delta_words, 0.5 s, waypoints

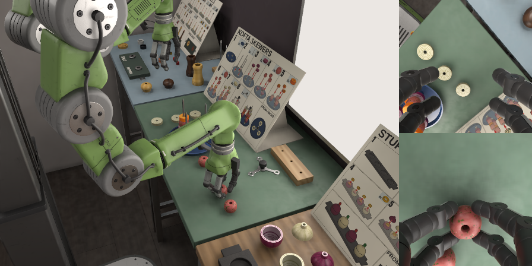R 57 773 775, 1 100 0, 64 -1 77, 13, tips 18 -15 147, 18 14 146, -18 14 147, -18 -15 146. L -123 595 1235, 0 100 0, 41 0 91, 55, tips 18 36 147, 18 -36 146, -18 -36 147, -18 36 147. Base. Camera 795, 0 59 80, 100 1 0

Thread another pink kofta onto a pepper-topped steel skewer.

R near 1 tipaway 0 close 13t500510496i500487495m500486495r500513495 L down 1 tipaway 0 open 1t500500500i500500500m500500500r500500500 B500500500
